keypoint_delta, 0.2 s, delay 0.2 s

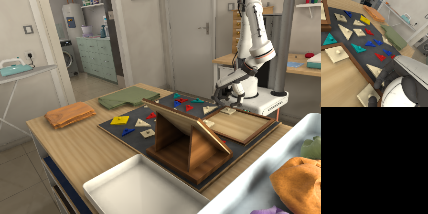R 275 471 1000, 1 100 0, -88 1 47, 11, tips 25 44 154, 25 90 156, 9 62 105, -14 58 93, -31 55 84. Base. Camera 510, -4 40 92, 99 10 0

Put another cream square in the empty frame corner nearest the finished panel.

R452481495501501501500501499t500500500i500500500m500500500r500500501l500500500 B500500500
